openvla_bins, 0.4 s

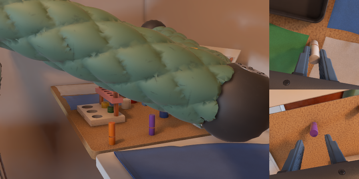R 55 37 946, -1 98 22, -91 8 -40, 42. L -121 -46 1586, 0 98 21, -92 9 -39, 19. Base. Camera 354, 0 -98 -22

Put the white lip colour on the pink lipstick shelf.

128 128 128 128 128 128 98 128 90 116 128 128 128 33 128 128 128
